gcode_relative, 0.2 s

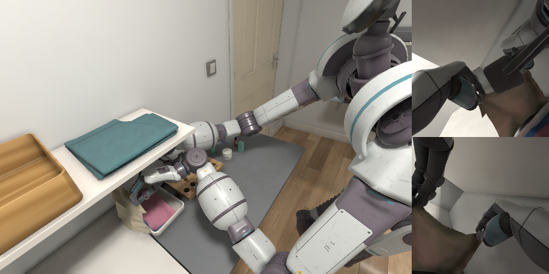R 918 189 187, 50 50 -71, 50 49 71, 0, tips 21 54 151, 29 67 153, 6 67 153. L 761 253 194, 49 51 -71, -50 -51 -70, 0, tips 21 -54 150, 30 -67 153, 5 -68 153. Base. Camera 356 604 755, 27 -78 -57, -96 -27 -9

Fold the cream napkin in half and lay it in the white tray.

T1 G91 G1 X-6.3 Y-10.6 Z-1.9
T2 G91 G1 X-5.7 Y-11.2 Z-2.5 A-0.5 B0.5 C-0.1 S0.5
